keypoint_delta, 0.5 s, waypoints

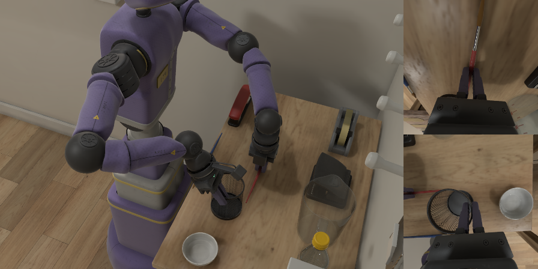R 59 893 619, 46 87 -19, -37 0 -93, 6. L 171 961 769, 1 100 0, 92 0 -40, 8. Camera 984, 1 73 68, 100 -1 0

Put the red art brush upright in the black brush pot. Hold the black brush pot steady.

R500500500498500496502500505 L521433508541491525561493538
